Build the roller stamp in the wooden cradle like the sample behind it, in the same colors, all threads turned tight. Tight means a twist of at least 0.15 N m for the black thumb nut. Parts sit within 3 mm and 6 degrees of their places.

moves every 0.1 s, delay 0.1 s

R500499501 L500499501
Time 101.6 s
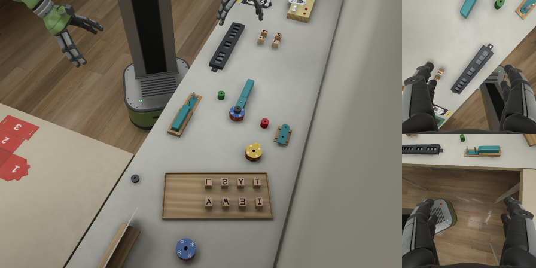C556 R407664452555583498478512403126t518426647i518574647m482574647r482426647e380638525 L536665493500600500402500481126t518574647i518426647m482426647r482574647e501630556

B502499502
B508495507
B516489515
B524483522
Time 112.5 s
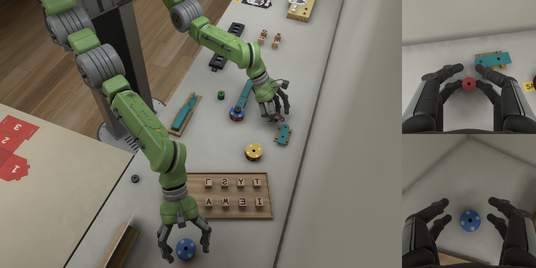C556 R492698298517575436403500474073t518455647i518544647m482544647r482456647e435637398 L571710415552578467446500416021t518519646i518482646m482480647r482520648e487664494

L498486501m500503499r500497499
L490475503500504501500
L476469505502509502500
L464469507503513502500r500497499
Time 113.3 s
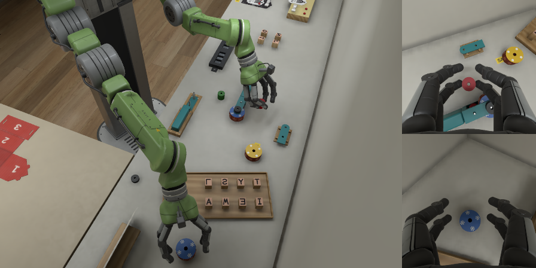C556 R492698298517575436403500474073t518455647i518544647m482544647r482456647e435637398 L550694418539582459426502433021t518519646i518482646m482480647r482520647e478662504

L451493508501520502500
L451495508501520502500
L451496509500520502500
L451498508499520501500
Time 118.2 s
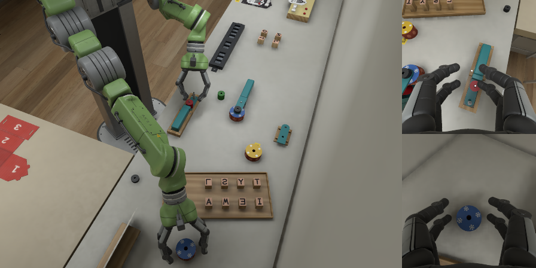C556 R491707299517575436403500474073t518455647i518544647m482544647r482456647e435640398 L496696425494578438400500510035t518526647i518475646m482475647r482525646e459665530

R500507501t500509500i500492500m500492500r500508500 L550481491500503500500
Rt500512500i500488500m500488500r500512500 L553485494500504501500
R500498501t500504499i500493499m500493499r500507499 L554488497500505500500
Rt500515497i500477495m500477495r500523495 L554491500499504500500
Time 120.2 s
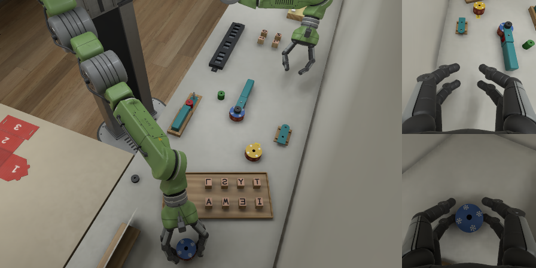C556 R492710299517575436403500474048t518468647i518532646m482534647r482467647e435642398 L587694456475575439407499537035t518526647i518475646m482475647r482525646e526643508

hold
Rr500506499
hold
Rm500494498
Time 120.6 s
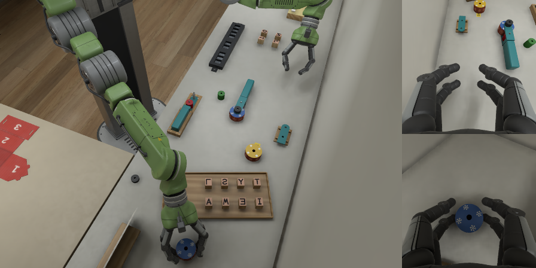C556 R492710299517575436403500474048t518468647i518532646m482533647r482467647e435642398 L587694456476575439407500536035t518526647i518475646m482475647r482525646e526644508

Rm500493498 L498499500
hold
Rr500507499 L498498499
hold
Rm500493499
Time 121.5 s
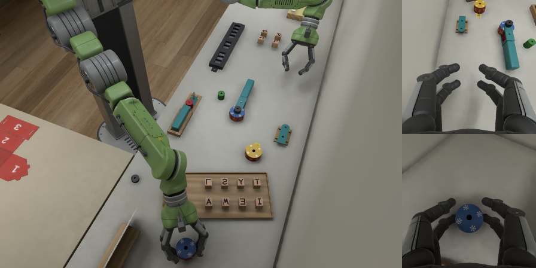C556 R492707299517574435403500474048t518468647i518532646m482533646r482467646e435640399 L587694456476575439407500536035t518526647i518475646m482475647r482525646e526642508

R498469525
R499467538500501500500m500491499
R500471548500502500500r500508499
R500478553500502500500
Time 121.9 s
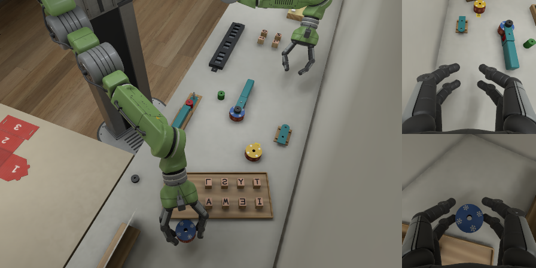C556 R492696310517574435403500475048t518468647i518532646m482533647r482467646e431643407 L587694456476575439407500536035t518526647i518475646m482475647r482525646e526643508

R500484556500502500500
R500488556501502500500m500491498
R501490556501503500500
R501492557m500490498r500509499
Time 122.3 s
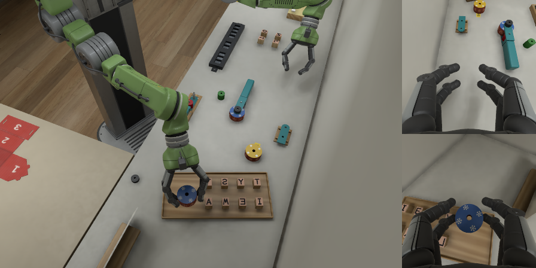C556 R492690332515574435403500477048t518468647i518532646m482533647r482467646e425647423 L587694456476575439407500536035t518526647i518475646m482475647r482525646e526643508

R500494557500502501500
R500495557500502501500
R500496558500503500500
R500497558
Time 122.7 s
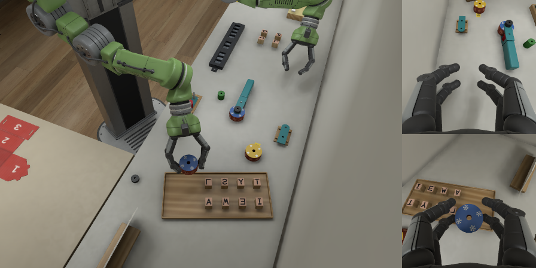C556 R493688356513574434402500480048t518468647i518532646m482533647r482467647e419650435 L587694456476575439407500536035t518526647i518475646m482475647r482525646e526643508

R500498557501502500500
R500499557501503500500r500510498
R500500557e493506515 Le501499499
R500502558500502500500m500490498
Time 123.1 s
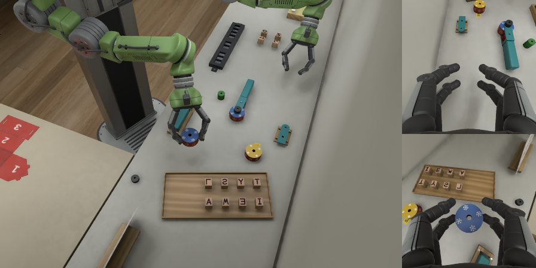C556 R493687379511574434401500483048t518468647i518532646m482533647r482467647e413650444 L587694456476575439407500536035t518526647i518475646m482475647r482525646e526643508

R500502558500502500500r500510498
R500503557501503500500r500511498
R500504557m500489498
R500506557500502501500
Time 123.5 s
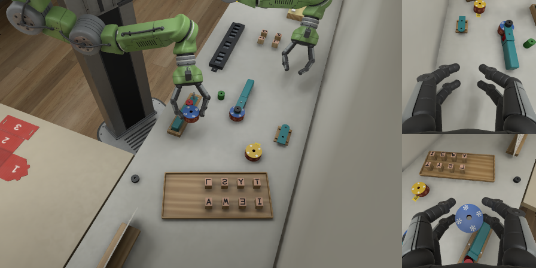C556 R493688402510574434401500486048t518468647i518532646m482533647r482467647e411652450 L587694456476575439407500536035t518526647i518475646m482475647r482525646e526642508

R500508557500502501500
R501510557501502500500
R501513555501502500500
R500515546500502500500
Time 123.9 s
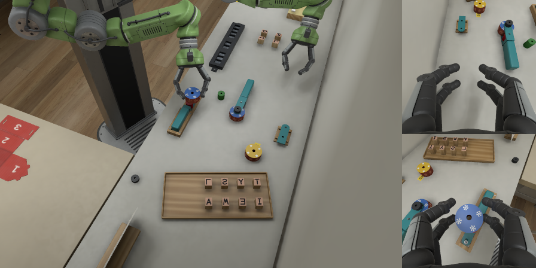C556 R494692428508574434401500489048t518468647i518532646m482533647r482467647e413651455 L587694456476575439407500536035t518526647i518475646m482475647r482525646e526642508

R499516532
R498513517r500512498
R499507506
Rm500488498
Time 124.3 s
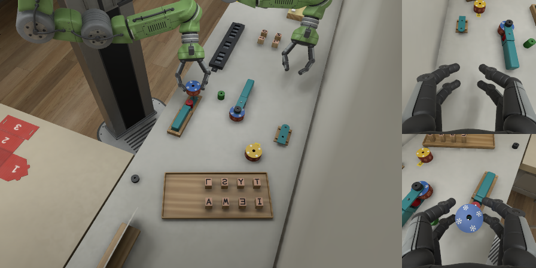C556 R494698437507574433401500490048t518468647i518532646m482533647r482467647e415653458 L587694456476575439407500536035t518526647i518475646m482475647r482525646e526642508

R499499500
hold
hold
R500502501
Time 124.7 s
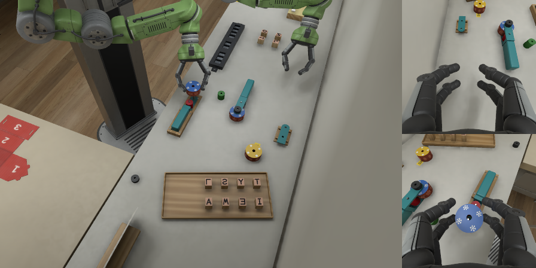C556 R494698437507574433401500490048t518468647i518532646m482533647r482467647e415653458 L587694456476575439407500536035t518526647i518475646m482475647r482525646e526642508

R501505502r500512498
R500509501
R499510501
R498507500
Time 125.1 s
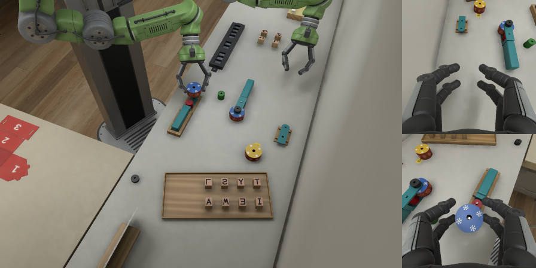C556 R494701437507574433401500490048t518468647i518532646m482533647r482467647e416653458 L587694456476575439407500536035t518526647i518475646m482475647r482525646e526642508

Rm500487498
Rr500513498
hold
Rm500487497
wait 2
R499499499
hold
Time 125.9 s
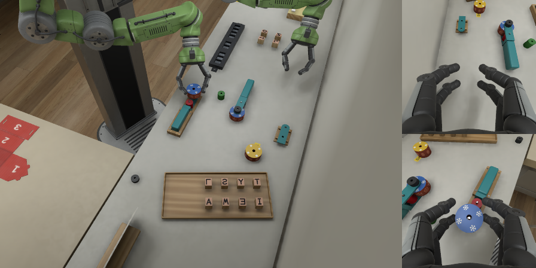C556 R494702437507574434401500490048t518468647i518532646m482533647r482467647e416654458 L587694456476575439407500536035t518526647i518475646m482475647r482525646e526642508

hold
Rr500513497
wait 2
R498500501m500486497
R498502501r500513497
R499505501
R499508500m500486496
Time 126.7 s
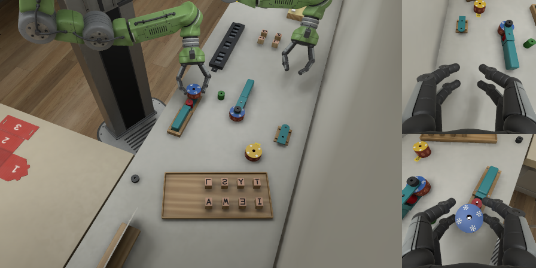C556 R494702437507574433401500490048t518468647i518532646m482533647r482468647e416655458 L587694456476575439407500536035t518526647i518475646m482475647r482525646e526642508

R499511500
R498513500
R499512500
R498509500m500486497r500514497
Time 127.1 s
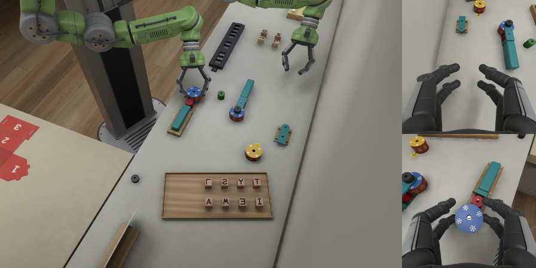C556 R494707437507574433401500490048t518468647i518532646m482532646r482467647e416657458 L587694456476575439407500536035t518526647i518475646m482475647r482525646e526642508

hold
hold
R499499500
hold
Rt500494500i500506500m500492498r500508498
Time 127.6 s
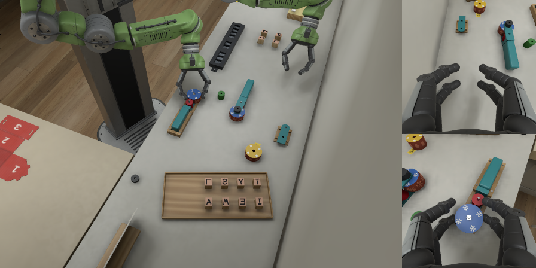C556 R494709437507574433401500490048t518468647i518532646m482532646r482467647e416657458 L587694456476575439407500536035t518526647i518475646m482475647r482525646e526642508

Rt500492500i500508500m500495499r500505498
Rt500494500m500496499r500504498
Ri500503500m500497499r500503499
Rm500498499r500502499
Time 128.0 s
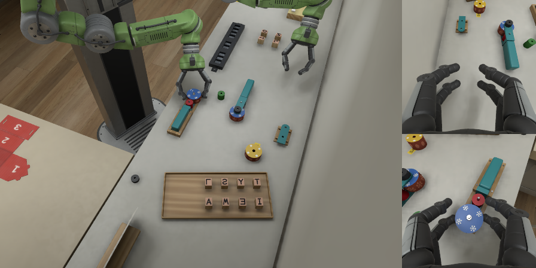C556 R494709437507574434401500490062t518461647i518539646m482533646r482467646e416657458 L587694456476575439407500536035t518526647i518475646m482475647r482525646e526642508

Rm500499499r500501499
Rm500501500r500499500
Rm500501500
Rm500502501r500498501
Rm500504501r500496501
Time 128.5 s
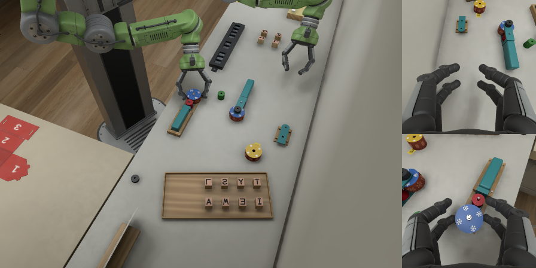C556 R494709437507574434401500490062t518461647i518539646m482535646r482465646e416657458 L587694456476575439407500536035t518526647i518475646m482475647r482525646e526642508

Rm500504501r500496501
Rm500503500
Rr500498500
R499495500 L497499495
R499486500 L495499486
R496474496501500500500 L492499473
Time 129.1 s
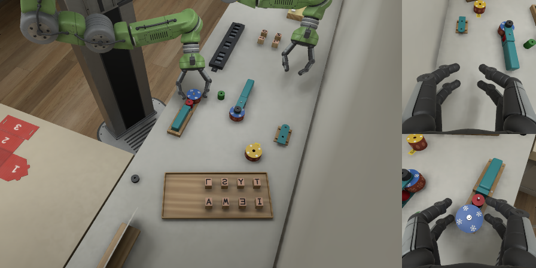C556 R495707437507574434401500490062t518461647i518539646m482539647r482461647e416656458 L586694453476575439407500536035t518526647i518475646m482475647r482525646e525643507

R491465487503499501500 L489498461
R486464475506498503500t500506500i500494500m500494500r500506500 L486498452
R479472463509497504500t500511500i500489500m500489500r500511500 L485499448
R475482456510496505500t500512500i500488500m500488500r500512500 L485500447
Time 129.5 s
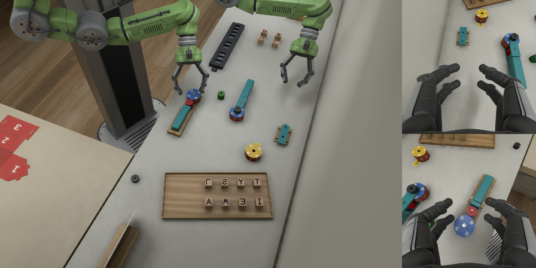C556 R490694428506580440401498486052t518466647i518534647m482534647r482465647e409651454 L582694435476575439407500537035t518526647i518475646m482475647r482525646e524643499

R473489453511495505500t500512500i500488500m500488500r500512500 L485501447
R473493452511494505500t500505500i500495500m500495500r500505500 L486502448
R473496452511494505500t500509498i500487497m500487497r500513497 L486503448
R473498452511494504500t500502500i500498500m500498500r500502500 L486504449
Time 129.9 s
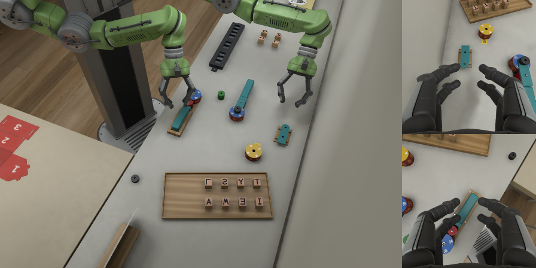C556 R480691411505588453402494479032t518477647i518524647m482524647r482475647e402650451 L577695416476575439407499537035t518525647i518475646m482475647r482525646e523641491

R472501451511494504500t500502500i500498500m500498500r500502500 L486507450
R472502451511494504500t500513496i500483494m500482494r500518494 L488510458
R472504451511494504500t500501501i500499501m500499501r500501501 L491513471
R473505452511494503500t500506498i500491497m500491497r500509497 L495511485
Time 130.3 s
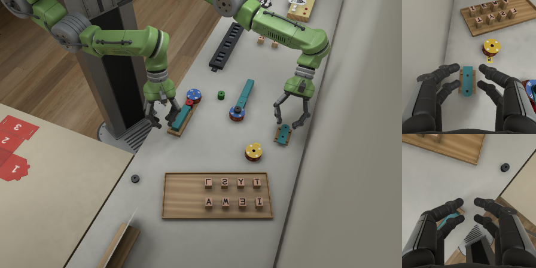C556 R468692389503596471406493468009t518487644i518512643m482511644r482489644e401648447 L572699396475575439407499537035t518525647i518475646m482475647r482525646e525637477

R474507453511493503500t500494502i500508503m500508503r500492503
R474508453510493503500 L499500500
R473510453510493502500
R474513454511494502500
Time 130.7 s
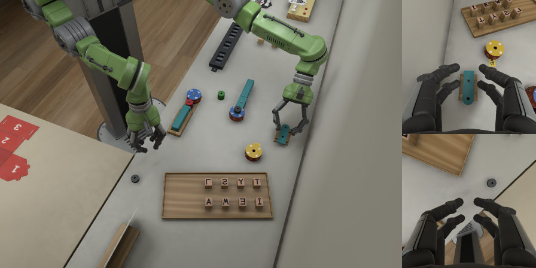C556 R459695372502599485409495459020t518482646i518518646m482517646r482482646e405646440 L572701394476575439407500536035t518525647i518475646m482475647r482525646e525636477

R475516456510494502500
R480516464508495501500m500501500
R486517476505496500500
R492512488502498500500
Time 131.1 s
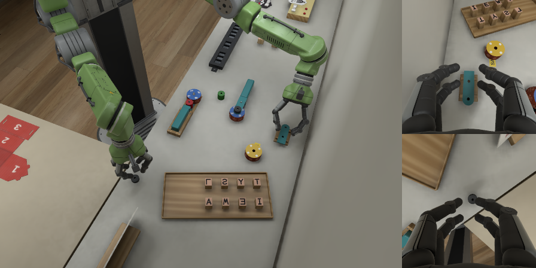C556 R450702356501600499412500452022t518481646i518519646m482519646r482481646e410644425 L572701394476575439407500536035t518525647i518475646m482475647r482525646e525637477

R496506497
hold
hold
R500499501
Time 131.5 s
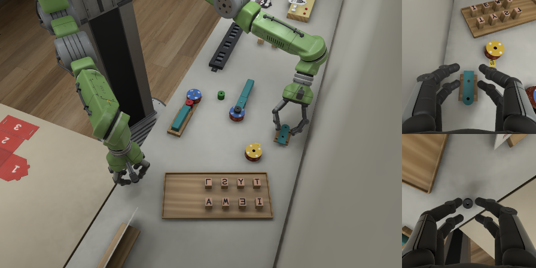C556 R449705354500600500413500451022t518481646i518519646m482519646r482481646e410644421 L571701394476575439407500536035t518525647i518475646m482475647r482525646e525637477

hold
hold
R500499501
hold
hold
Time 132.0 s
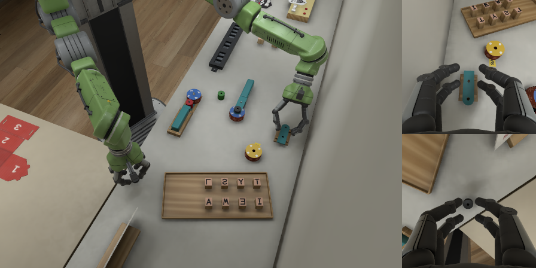C556 R449705354500600500413500451022t518481646i518519646m482519646r482481646e410644422 L572701394476575439407500536035t518525647i518475646m482475647r482525646e525637477

hold
L499506502500501500500
L499513502
L499516502500501500500
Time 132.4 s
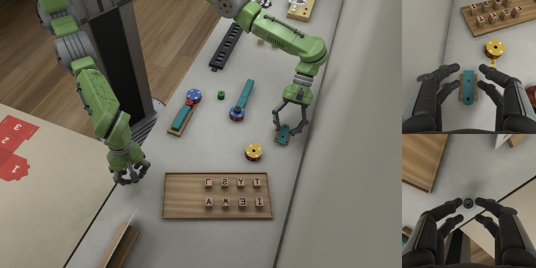C556 R449704354500600500413500451022t518481646i518519646m482519646r482481646e410644422 L572703394475575439407500537035t518525647i518475646m482475647r482525646e525636476

L499515501
L499513501
L498510501500500499500
hold
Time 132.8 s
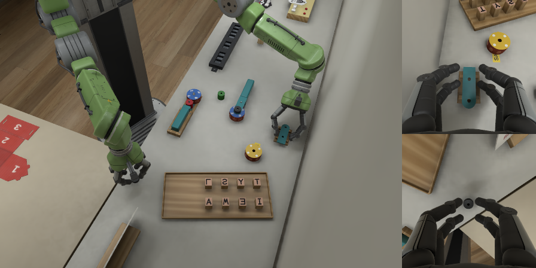C556 R449705354500600500413500451022t518481646i518519646m482519646r482481646e410644422 L572710394475575439407500538035t518525647i518475646m482475647r482525646e528634474

L498500502
Lr500500501
L498499502t500497500i500502500m500503500r500498501
R500500501 Lt500495500i500505500m500505500r500496500
Lt500495500m500502500r500495500
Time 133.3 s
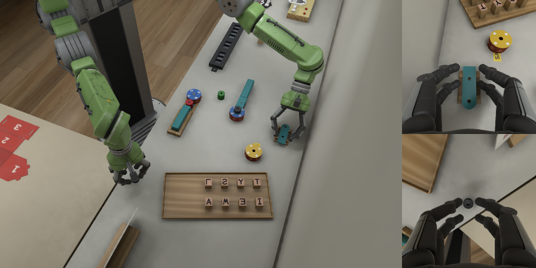C556 R449704354500600500413500451022t518481646i518519646m482519646r482481646e410644422 L572710394475575439407500538032t518524647i518476646m482476647r482525647e529634474

Lt500499500i500501500r500498500
Lt500495498i500507498m500510497r500492498
Li500508497m500511496r500491497
Lt500494498i500508497m500511496r500491497
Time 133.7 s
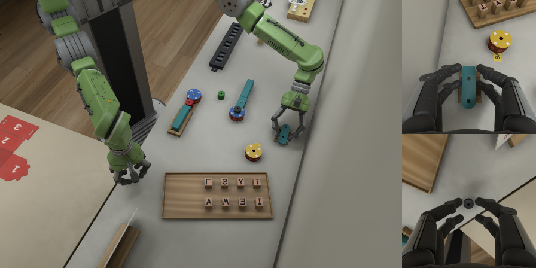C556 R449705354500600500413500451022t518481646i518519646m482519646r482481646e410644422 L572710394475576439407500538024t518520646i518480646m482477647r482521646e529634474

Lt500494499i500508498m500513497r500489497
Lt500495498i500506498m500514496r500488496
Lt500496498i500506498m500515495r500487495
Lt500507502i500491503m500501500r500500501
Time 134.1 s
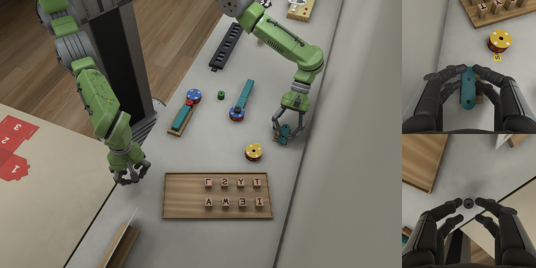C556 R449705354500600500413500451022t518481646i518519646m482519646r482481646e410644422 L572710394475576439407500538005t518512643i518491643m482480646r482519646e529634474

Li500490504
Lt500507503r500499502
Lm500503500
hold
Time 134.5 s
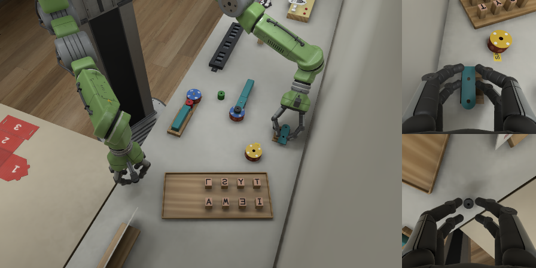C556 R449705354500600500413500451022t518481646i518519646m482519646r482481646e410644422 L572710394475576439407500538021t518519646i518482646m482479647r482520647e529634474

L497498501m500504500r500498500
L497491501e495511504
L494482502m500505499
L487475507r500497499
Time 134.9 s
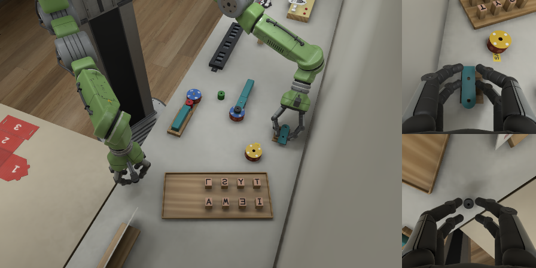C556 R449705354500600500413500451022t518481646i518519646m482519646r482481646e410644422 L572709394475576439407500538022t518519646i518482646m482479648r482521648e528636475

L477474512
R498499501500500500500 L469475515m500505498r500496498
R499499501 L460478518500501501500
L453483521m500505498
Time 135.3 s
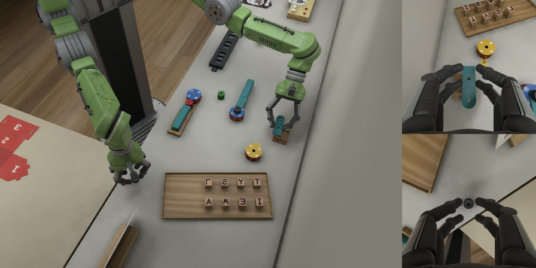C556 R449705354500600500413500451022t518481646i518519646m482519646r482481646e410644422 L564699398476576439407501537022t518519646i518482646m482480647r482521648e517647482

L451488522r500495498
L450491523500502501500
L449494523r500494498
L449496523m500505498
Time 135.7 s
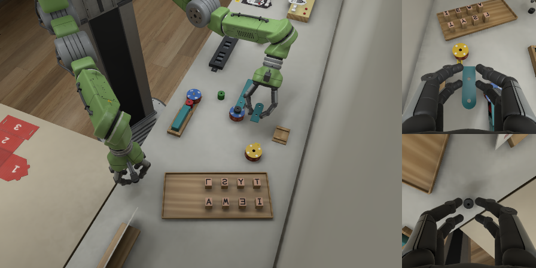C556 R449705354500600500413500451022t518481646i518519646m482519646r482481646e411644421 L545694407476576439408500538022t518519646i518482646m482480647r482521647e500657492

L448498523
L448500523m500506498r500494498
L449502523r500493498
L449504523500502501500
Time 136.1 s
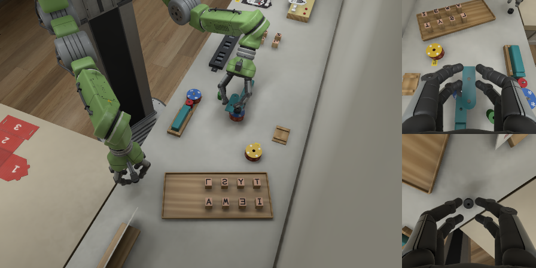C556 R449705354500600500413500451022t518481646i518519646m482519646r482481646e411644421 L522693417475576440408500539022t518519646i518482646m482480647r482520646e479663507

L449506523
L450508523
L451511522r500492498
L458514520m500507498
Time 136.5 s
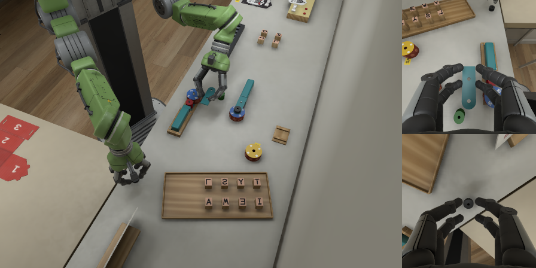C556 R449705354500600500413500451022t518481646i518519646m482519646r482481646e411644421 L501695426474576440408500540022t518519646i518482646m482480647r482520646e464665521

L470516514500501500500
L483514509
L493507504
L498502502r500492498
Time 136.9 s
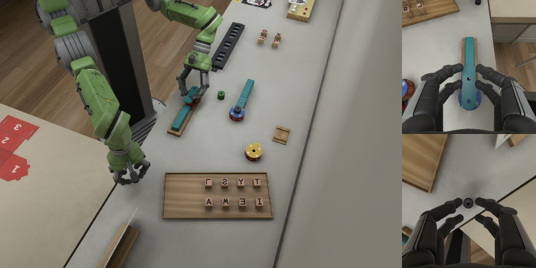C556 R449705354500600500413500451022t518481646i518519646m482519646r482481646e411644421 L490701431474576440408500540022t518519646i518482646m482480647r482520647e459665528

hold
R499499501 Lr500491498
Lm500508498
Lr500491498
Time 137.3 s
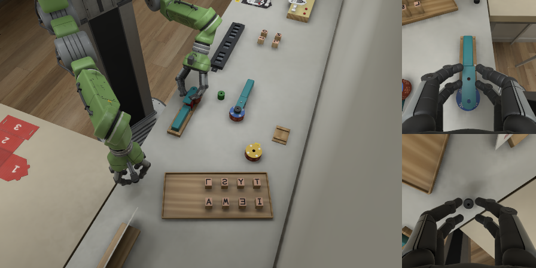C556 R449705354500600500413500451022t518481646i518519646m482519646r482481646e411644421 L490701431474576440409500540022t518519646i518482646m482480647r482520647e459665528

L500500501
L501500501r500491498
Lm500509498
hold
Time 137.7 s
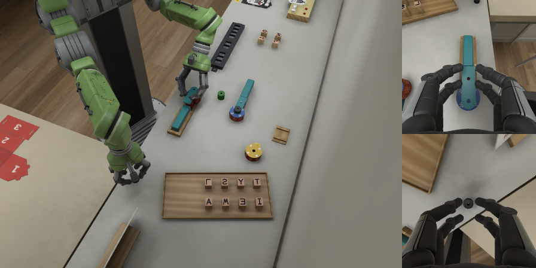C556 R449705354500600500413500451022t518481646i518519646m482519646r482481646e411644421 L490701431474576440409500540022t518519646i518482646m482480647r482519647e459665528

Lr500491497
Lm500510497
L498501499
L498502497
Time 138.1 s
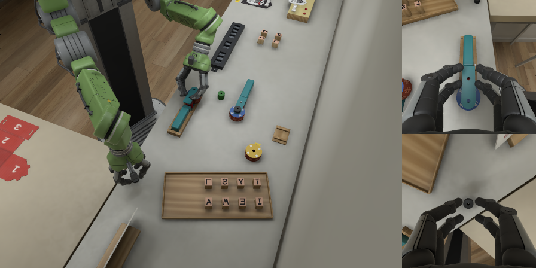C556 R449705354500600500413500451022t518481646i518519646m482519646r482481646e411644421 L490701431474576440409500540022t518519646i518482646m482480647r482519647e459665528

L498502497
Lm500511497
Lr500491496
Lm500511496
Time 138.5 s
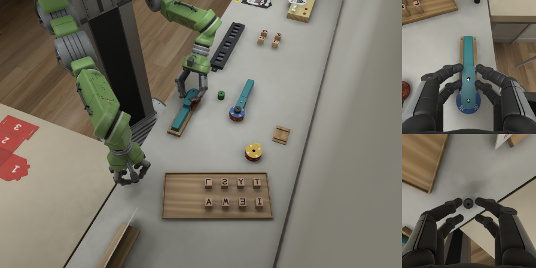C556 R449705354500600500413500451022t518481646i518519646m482519646r482481646e411644421 L490702430474576440408500540022t518519646i518482646m482480647r482520647e459666527

hold
hold
hold
Lr500489496
L500500501500499500500
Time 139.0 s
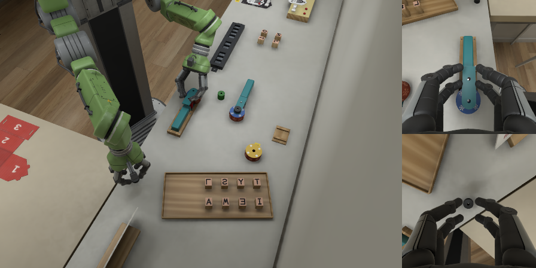C556 R449705354500600500413500451022t518481646i518519646m482519646r482481646e411644421 L490702430474576440409500540022t518519646i518482646m482481647r482520647e459666527

L501501500
L500503500r500489497
L500505500m500511496
L500507501
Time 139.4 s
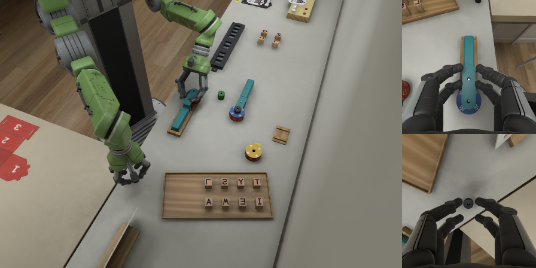C556 R449705354500600500413500451022t518481646i518519646m482519646r482481646e411644421 L490703430474576440408500540022t518519646i518482646m482480647r482520646e459666527

L500507501
Lr500488497
hold
hold
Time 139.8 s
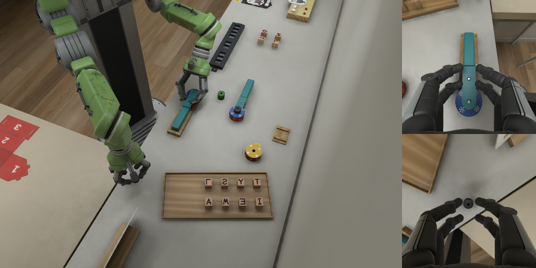C556 R449705354500600500413500451022t518481646i518519646m482519646r482481646e411644421 L490705430474576440408500540022t518519646i518482646m482481646r482520647e459666528

hold
Lt500506500i500493500m500504497r500494496
Li500492501m500502498r500496497
Lt500505500m500501498r500498497
